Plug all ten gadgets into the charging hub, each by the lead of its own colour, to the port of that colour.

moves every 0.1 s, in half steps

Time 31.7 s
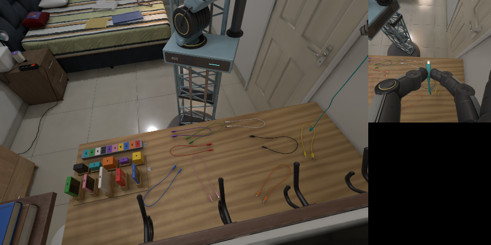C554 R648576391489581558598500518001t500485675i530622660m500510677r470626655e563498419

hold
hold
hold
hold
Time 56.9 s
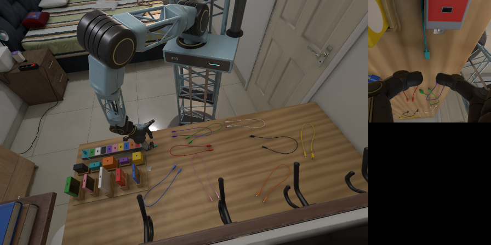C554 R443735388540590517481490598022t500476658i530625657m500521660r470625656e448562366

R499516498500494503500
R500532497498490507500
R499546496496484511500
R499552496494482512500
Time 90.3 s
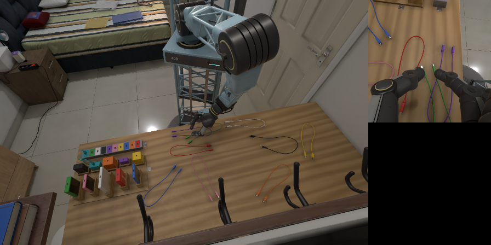C554 R508723398439579487473495596018t500478675i530625657m500519678r470622660e543565356

R557530522498460507500
R537532515498474504500
R518532507
R503522500500498500500
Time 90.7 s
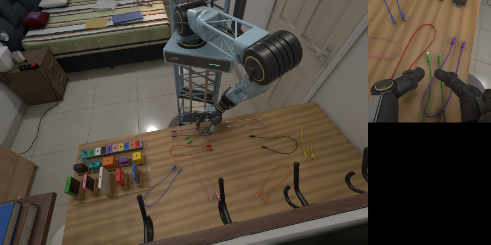C554 R517730401441576474454495589018t500478675i530625657m500520678r470622660e560577359

R500510500
hold
hold
R481510492499494498500
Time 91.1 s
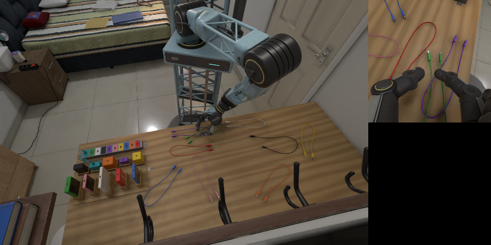C554 R517731401441576474454494589018t500478675i530625657m500520678r470622660e561578359

R461524485499488498500e482532486
R444540480500480500500e478554482
R440550478500476500500
R457552483500480500500
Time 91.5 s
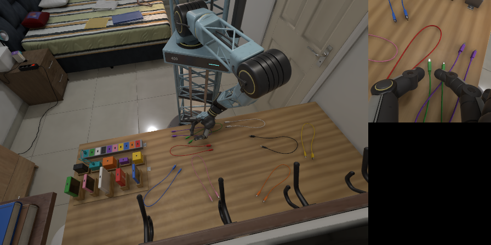C554 R507739397445577467443495582018t500478675i530625657m500520678r470622660e557589357

R478548492500488500500
R492538496
R497530500
R500516500
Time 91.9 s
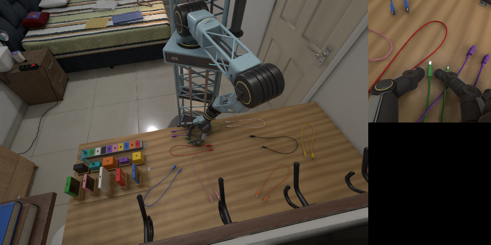C554 R504748395447576464439495579018t500478675i530625657m500520678r470622660e557599356

hold
Rt500500501
hold
Rm500499500r500503497
Rt500503501m500496501
Rm500496500
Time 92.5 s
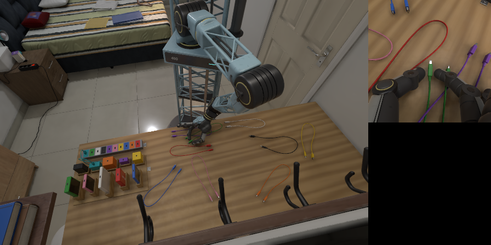C554 R504748395447576463438495579015t500480676i530625657m500518678r470621660e557600356

Rt500504500m500495500
Rt500505500m500494500
R497506502t500505500
Rt500505500m500495500
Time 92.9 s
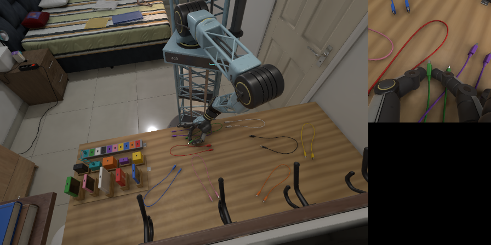C554 R504748395447576463438496579008t500481676i530625657m500513679r470621660e557600356

Rt500506500m500499500
Rt500512495i500497503m500482492r500502498
Rt500524488i500493506m500465479r500498501
Rt500532481i500493506m500453467r500495504
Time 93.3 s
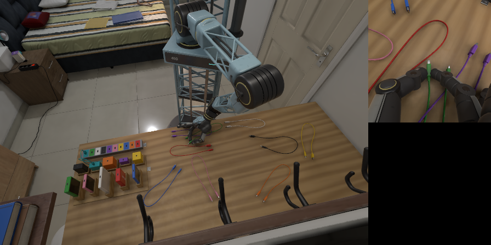C554 R504748395447576463438496579002t500485675i530621660m500510678r470618663e557600356

Ri500493506r500493505
Ri500492506r500494504
Rt500529484i500492506r500495504
Ri500492506r500496503
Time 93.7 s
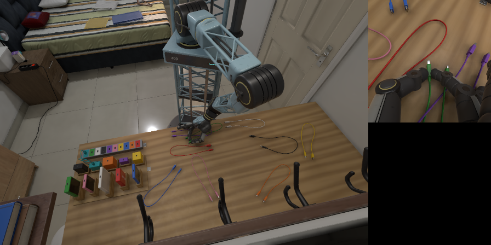C554 R504748396446577464439494579001t500486674i530612667m500511678r470612668e557599356

Ri500509493m500453467r500505496
Ri500512490r500512490
Ri500509493r500514489
Ri500507494r500513489
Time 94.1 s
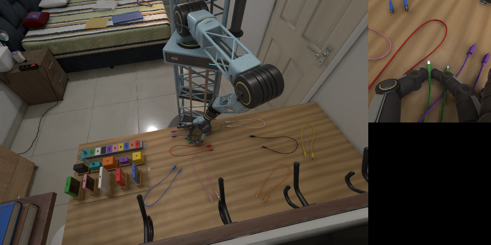C554 R504748396447576464439494579001t500486674i530620662m500511678r470621661e557600356

Ri500507494r500506494
Rr500498502
Rr500494505
hold
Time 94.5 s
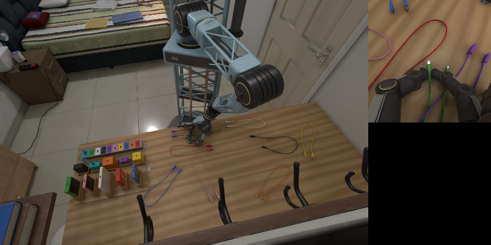C554 R504748396447576464439495579001t500486674i530625657m500511678r470621661e557600356

hold
hold
R502482499
R503458498
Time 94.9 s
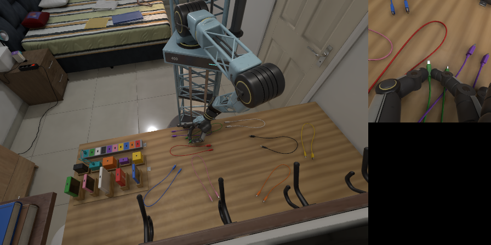C554 R504745396447577464439495579001t500486674i530625657m500511678r470614666e557598356

R509432498500506500500e493420498
R516414498500512500500e488394501
R523404497500516500500e490378510
R528402496500518500500e490372520
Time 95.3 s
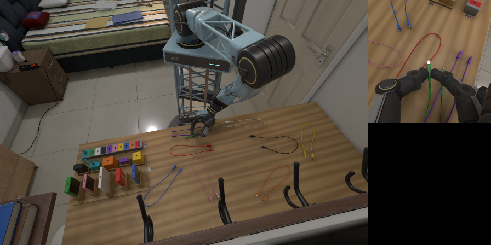C554 R508727395444577469446495584001t500486674i530625657m500511678r470614666e555577357

R529404495500520500500e489370529
R529406495500522500500e484372535
R531408494498524501500e479374539
R531408494498524501500e473378544
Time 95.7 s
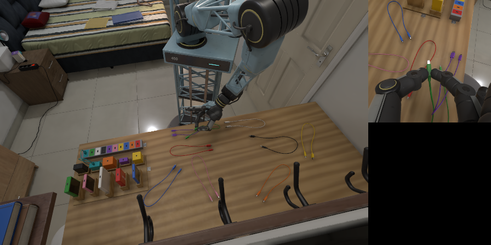C554 R515706394440577477460496592001t500486674i530625657m500511678r470614666e552549364

R531408494500524500500
R532408493500526500500
R534404491500528500500
R535400490500530500500
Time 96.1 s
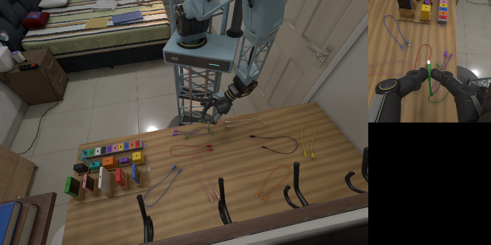C554 R522686393437577489478496598001t500486674i530625657m500511678r470614666e544524376

R535394490498534501500e438404561
R535390490498536501500e438412563
R536388487501536502500
R539388488501536502500
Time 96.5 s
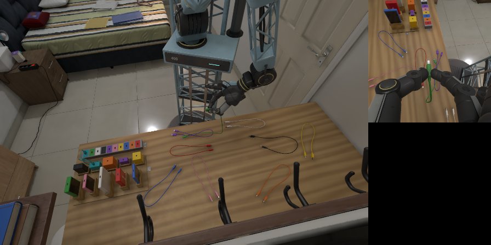C554 R530662391436577504504497600001t500486674i530625657m500511678r470614666e531504390

R539388488500536500500
R537388489500536500500
R537388489501536502500
R539388488500536503500
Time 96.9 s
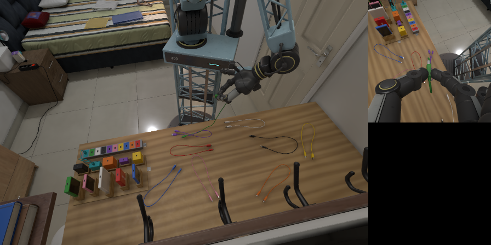C554 R538638389439577520529498596001t500486674i530625657m500511678r470614666e522491406

R537386486500536503500
R537386489501534502500
R537386489501532502500
R537386486501532502500
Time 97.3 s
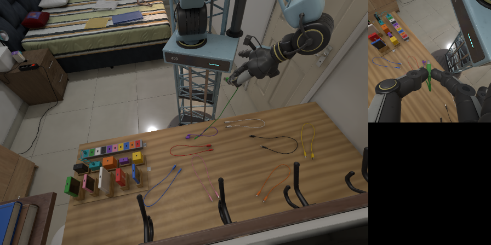C554 R546613387446577534552499586001t500486674i530625657m500511678r470614666e518484418

R539386488501530502500
R537386489500528503500
R537384489500528503500
R535390490501524502500
